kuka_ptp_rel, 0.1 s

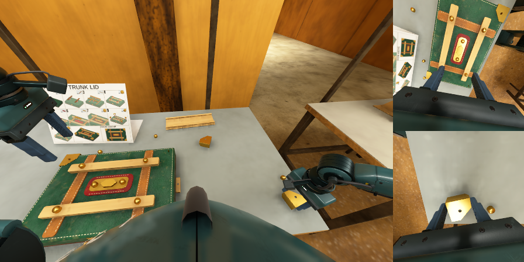R joints 74 87 -107 130 -114 66 -61, 276 -352 37, -1 -1 -100, 95 32 -1, 55. L joints 125 82 -100 128 -71 105 -32, 309 332 305, 1 0 -100, -99 -17 -1, 64. Torso joints 417. Base. Head 0 45. Camera 111 0 548, 71 0 -71, 0 -100 0

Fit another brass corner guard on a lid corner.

R: PTP_REL {A1 0.21, A2 -0.08, A3 0.29, A4 0.29, A5 0.28, A6 0.47, A7 0.96}
R: GRIP(45.3)
